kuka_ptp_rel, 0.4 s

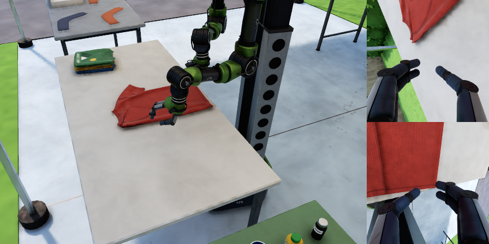R joints -61 -10 116 7 -101 132, 252 -4 122, 18 -50 -85, 30 -80 53, 30, tips 0 -24 145, 12 23 146, -12 23 147. L joints 25 -4 108 2 -103 -55, 483 324 122, 58 -33 -74, -65 37 -67, 31, tips 0 24 145, 12 -24 146, -12 -24 146. Torso joints 703. Base. Camera 583 1340 912, -16 -77 -62, -98 20 0

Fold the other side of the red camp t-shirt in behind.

R: PTP_REL {A1 -0.07, A2 0.16, A3 1.06, A4 0.00, A5 -1.20, A6 0.20}
R: GRIP(30.0)
L: PTP_REL {A1 0.02, A2 0.06, A3 1.20, A4 0.02, A5 -1.25, A6 0.02}
L: GRIP(30.3)
SET_torso({t1 -28.8})
